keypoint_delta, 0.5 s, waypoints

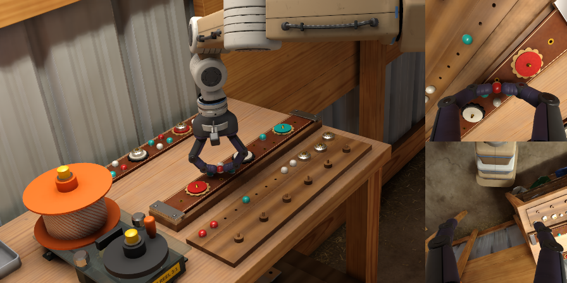R 466 413 1164, 0 100 0, -93 0 -38, 126, tips 0 -74 146, 0 74 147. L -58 671 1050, 0 100 -1, -100 0 -4, 11, tips 0 15 129, 0 -12 130. Base. Camera 717, -6 49 87, 99 11 0

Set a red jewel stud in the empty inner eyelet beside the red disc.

R500500500 L500518499511500502489500502t500495497i500509496 B500500500
